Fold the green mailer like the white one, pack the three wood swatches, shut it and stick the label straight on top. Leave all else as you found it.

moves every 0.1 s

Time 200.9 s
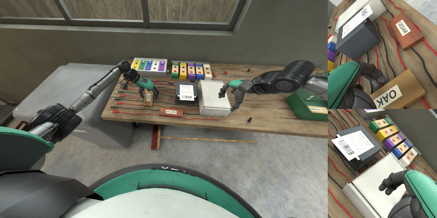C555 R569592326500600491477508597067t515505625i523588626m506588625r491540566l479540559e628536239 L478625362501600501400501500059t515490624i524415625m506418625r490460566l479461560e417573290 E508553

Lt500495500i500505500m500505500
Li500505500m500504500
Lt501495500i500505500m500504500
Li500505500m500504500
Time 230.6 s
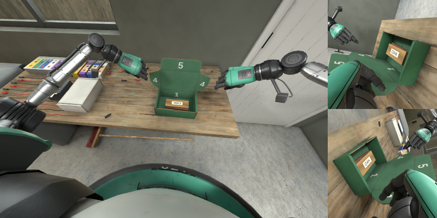C555 R566589345490588546401493492019t515523625i515570626m506544575r490540566l479539560e624539250 L473589363526587542413503548018t515476624i515430626m506456575r490460566l479461560e400561287 E508553

R498499509503487497500 L509501510505515500500
R497499509504487497500 L511503509504515499500
R496500509504487498500 L512505509504515498500
R495500510504487499500 L512506507504512498500
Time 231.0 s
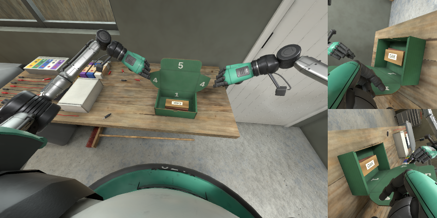C555 R564589348485587548404498473019t515523625i515570626m506544575r490540566l479539560e622541256 L477590367536584541425501566019t515477624i515430626m506456575r490460566l479461560e408561293 E508553

R494501511504487499500 L509504505503509498500
R492503511505488500500 L505502503
R491505511505488501500e490503517
R492505509504490501500
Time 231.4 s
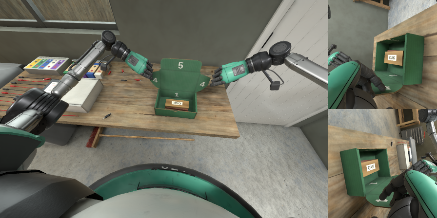C555 R561590353475583550410499457019t515523624i515570626m506544575r490540566l479539560e617543263 L480591368541582540431500572019t515477624i515430626m506456575r490460566l479461560e412562295 E508553

R494503507503492501500
R497502503
hold
hold
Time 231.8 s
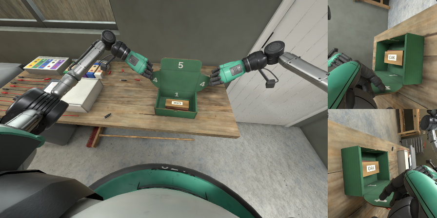C555 R559591355471582550413500450019t515523624i515570626m506544575r490540566l479539560e615544265 L480591368541582540430500572019t515477624i515429626m506456575r490460566l479461560e411562295 E508553

R489500501501500500500 L511500498502500498500
R479501503503501501500 L521500496503499497500e501503499
R476501503505505502500 L524501495504495496500
R482501501506509503500 L518500496505491496500
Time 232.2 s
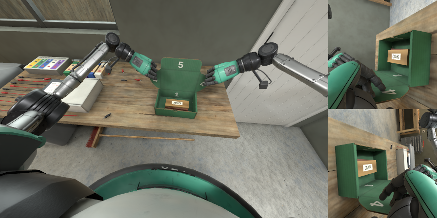C555 R553591356471580553412500452019t515523624i515570626m506544575r490540566l479539560e615545266 L487591367543579544429500570019t515477624i515429626m506456575r490460566l479461560e411563294 E508553

R489499498506511503500 L511500496505489496500
R494499497505510502500 L505499496504490496500
R496499498504510502500 L503500496503490497500
R497501498504510501500 L502501497503490498500
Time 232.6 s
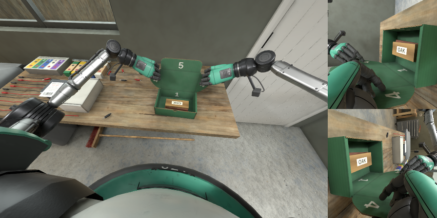C555 R550591356477575563406500466020t515522625i515570626m506544575r490540566l479539560e618546261 L490591366539574554419500559019t515477624i516429626m506456575r490460566l479461560e407566289 E508553

R497501497504513501500t500501500 L502501497503487498500i499500500
R497501496504517500500t500502500 L502501496504483498500t500499500
R497501495504519500500 L502501495504481499500
R496500495504519501500 L502501494504481499500t501498500
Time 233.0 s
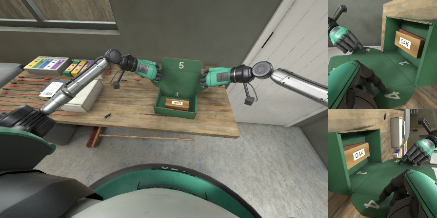C555 R549591355492571570401501487020t514522625i515570626m506544575r490540566l479539560e621544255 L490591365528571565408499540020t514478625i515429626m506456575r490460566l479461560e402567283 E508553

R496500495504519501500t501503499 L502501495504481498500i499501499
R495501496504519501500 L503501495504481498500
R494501495503519500500t501504499 L504501495504481499500t502497499
R493501495503519500500 L506500494503480500500
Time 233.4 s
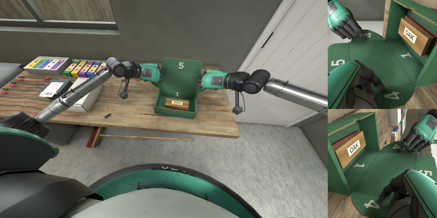C555 R548592353510567573401500513020t514522624i515570626m506544575r490540566l479539560e622543253 L490591363511567573401500515021t514479625i515429625m506456575r490460566l479461560e400569279 E508553

R493500496503520499500t502504500 L507500494503480500500t502494499i501503500m500500499
R492500496502520499500 L507500493503480500500t501490498i501507499m500500497r500500498l500499498
R489500496501521499500t503505500 L510500492502480500500t501483497i502513497r500500497l501500497
R485500496501519500500e484521517 L514500491501481500500t502482496i502514496m500500497l501500497
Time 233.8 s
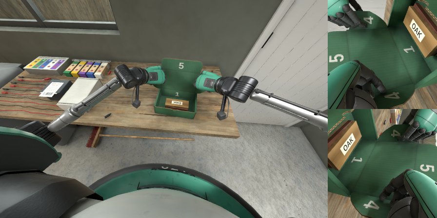C555 R546591351527565571407500536021t514521625i515570626m506544574r490540566l479539560e619552255 L492591361493564576400500491015t515476624i516434624m506456573r490460565l479461559e406577276 E508553

R482500495t503506499 L516500490t500504501i499493501m500500502r500500502l500500502
R481501495500502500500 L517501489500498500500t500511502r500500502l500500502
R481501496500493499500t502506499 L517500490500507500500t500513503i498488503
R481500498500488499500 L517500492500512500500t501507501r500500501
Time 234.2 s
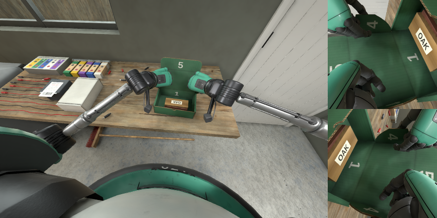C555 R538591348534564569410500544018t516524624i515570626m506544574r490540566l479539560e615555259 L499591356486564576402501482021t514479625i515431625m507456574r490460565l479461559e412582276 E508553

R484500501500486500500 L514500495500515501500t501502501
R487500502500486501500t500504500 L513500497499514500500t501498500
R493500502500491500500 L509500499499509500500t502495499
R499500501500497500500t499503500 L502500500t502492499
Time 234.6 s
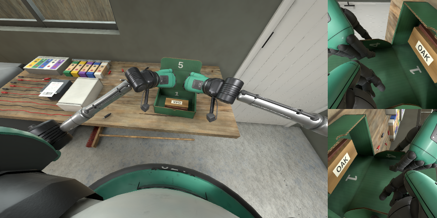C555 R533591349522564574404500529017t517525624i515570626m506544574r490540566l479539560e616553260 L504590355499564577400500498027t514485625i515430625m507456574r490460566l479461559e411579279 E508553

R508500497499503500500 L492500500500497500500t502492499
R518500494500508500500t499502499 L482500500500492500500t502491499
R524500496500512500500t499501499 L476500503500488500500t502492499
R527500497500514500500 L473499505500486500500
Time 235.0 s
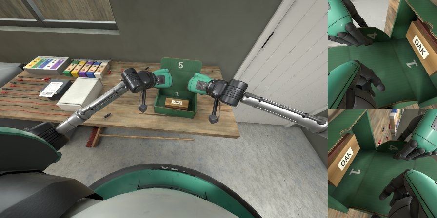C555 R537591348526564572406500534016t515526624i515570626m506544574r490540566l479539560e618553256 L499591355494564576400500493020t515478624i515430625m507456574r490460566l479461559e408579276 E508553

R527500484500515500500t500499500 L469499493500485500500
R526500470500514499500t500498501 L467500479500486500500
R516499473500509499500t500497501 L476500479501491500500t499502500
hold
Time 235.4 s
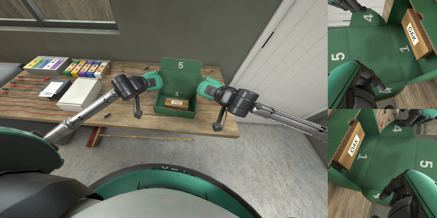C555 R548591340539565565414500552017t515525624i515570626m506544574r490540566l479539560e621552248 L487591351480565574403500474015t516474624i515430625m507456574r490460566l479461559e402579268 E508553

R501500499500501500500 L499500499500499501500t499503500
L501500502
hold
hold
